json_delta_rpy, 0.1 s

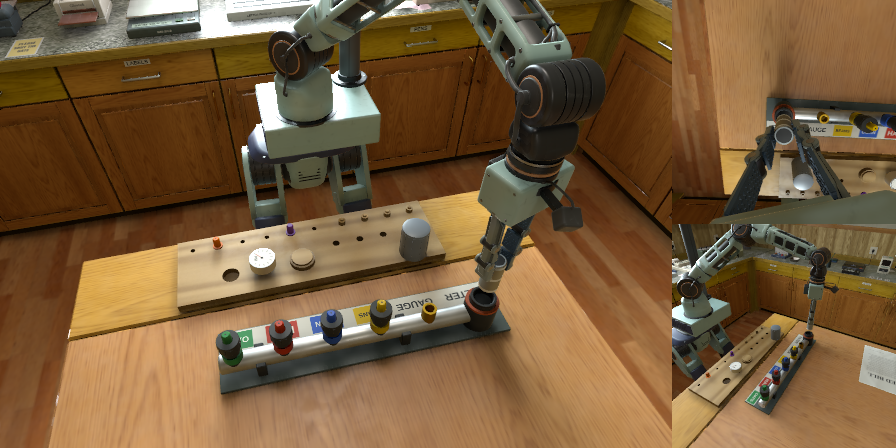R 597 189 162, 0 0 -100, 31 -95 0, 29. Base. Camera 976 -139 694, -69 15 -71, 23 97 -2

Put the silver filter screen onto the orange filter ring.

{"arm": {"position": {"x": 0.0, "y": 0.1, "z": -3.1}, "grip": 0.19}}
